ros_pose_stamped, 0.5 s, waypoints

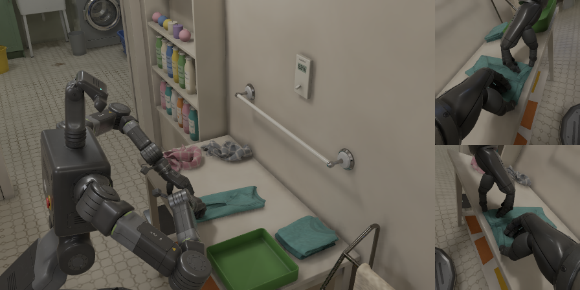R 384 -66 759, -4 19 -98, 76 64 10, 27, tips 15 26 124, 21 68 125, 4 69 125, -13 69 121, -28 71 109. L 390 30 759, -5 -19 -98, -71 69 -10, 28, tips 15 -26 124, 21 -68 126, 4 -68 125, -12 -69 121, -28 -71 109. Base. Camera -72 -1310 1841, 37 78 -50, 90 -44 -2
right_pose: {position: {x: 0.3839, y: -0.0663, z: 0.7593}, orientation: {x: -0.418, y: -0.903, z: -0.081, w: 0.057}}
right_gripper: {position: 0.0274}
right_thumb: {thumb_x: 0.0154, thumb_y: 0.0259, thumb_z: 0.1243}
right_index: {index_x: 0.0207, index_y: 0.0680, index_z: 0.1251}
right_middle: {middle_x: 0.0043, middle_y: 0.0687, middle_z: 0.1250}
right_ring: {ring_x: -0.0125, ring_y: 0.0690, ring_z: 0.1215}
right_little: {little_x: -0.0277, little_y: 0.0711, little_z: 0.1094}
left_pose: {position: {x: 0.3895, y: 0.0300, z: 0.7590}, orientation: {x: 0.384, y: -0.918, z: 0.081, w: 0.060}}
left_gripper: {position: 0.0278}
left_thumb: {thumb_x: 0.0151, thumb_y: -0.0255, thumb_z: 0.1242}
left_index: {index_x: 0.0207, index_y: -0.0682, index_z: 0.1256}
left_middle: {middle_x: 0.0039, middle_y: -0.0684, middle_z: 0.1252}
left_ring: {ring_x: -0.0122, ring_y: -0.0686, ring_z: 0.1213}
left_little: {little_x: -0.0276, little_y: -0.0709, little_z: 0.1092}
base: {forward: 0.0000, left: 0.0000, turn_left: 0.000}

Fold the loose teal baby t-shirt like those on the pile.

right_pose: {position: {x: 0.3840, y: -0.0661, z: 0.7542}, orientation: {x: -0.418, y: -0.903, z: -0.081, w: 0.057}}
right_gripper: {position: 0.0254}
right_thumb: {thumb_x: 0.0153, thumb_y: 0.0271, thumb_z: 0.1241}
right_index: {index_x: 0.0207, index_y: 0.0660, index_z: 0.1250}
right_middle: {middle_x: 0.0043, middle_y: 0.0665, middle_z: 0.1249}
right_ring: {ring_x: -0.0125, ring_y: 0.0659, ring_z: 0.1214}
right_little: {little_x: -0.0278, little_y: 0.0681, little_z: 0.1094}
left_pose: {position: {x: 0.3894, y: 0.0298, z: 0.7543}, orientation: {x: 0.384, y: -0.918, z: 0.081, w: 0.060}}
left_gripper: {position: 0.0247}
left_thumb: {thumb_x: 0.0151, thumb_y: -0.0269, thumb_z: 0.1249}
left_index: {index_x: 0.0207, index_y: -0.0642, index_z: 0.1256}
left_middle: {middle_x: 0.0039, middle_y: -0.0662, middle_z: 0.1251}
left_ring: {ring_x: -0.0122, ring_y: -0.0666, ring_z: 0.1213}
left_little: {little_x: -0.0276, little_y: -0.0679, little_z: 0.1092}
base: {forward: 0.0002, left: -0.0006, turn_left: 0.000}
